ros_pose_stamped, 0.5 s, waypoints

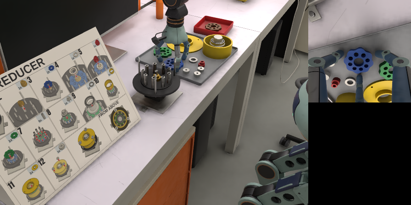R 507 -27 19, 0 0 -100, 66 -75 0, 86, tips 0 -51 147, 43 25 146, -44 25 147. Base. Camera -3 917 657, 42 -67 -61, -85 -53 0
pose: {position: {x: 0.5071, y: -0.0271, z: 0.0189}, orientation: {x: 0.935, y: 0.356, z: 0.001, w: 0.001}}
gripper: {position: 0.0856}
thumb: {thumb_x: 0.0000, thumb_y: -0.0511, thumb_z: 0.1468}
index: {index_x: 0.0435, index_y: 0.0253, index_z: 0.1465}
middle: {middle_x: -0.0443, middle_y: 0.0253, middle_z: 0.1466}
base: {forward: 0.0000, left: 0.0000, turn_left: 0.000}

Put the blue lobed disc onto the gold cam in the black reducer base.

pose: {position: {x: 0.5072, y: -0.0270, z: 0.0182}, orientation: {x: 0.935, y: 0.356, z: 0.002, w: 0.001}}
gripper: {position: 0.0743}
thumb: {thumb_x: 0.0000, thumb_y: -0.0441, thumb_z: 0.1468}
index: {index_x: 0.0382, index_y: 0.0219, index_z: 0.1465}
middle: {middle_x: -0.0395, middle_y: 0.0232, middle_z: 0.1465}
base: {forward: -0.0001, left: 0.0000, turn_left: 0.000}
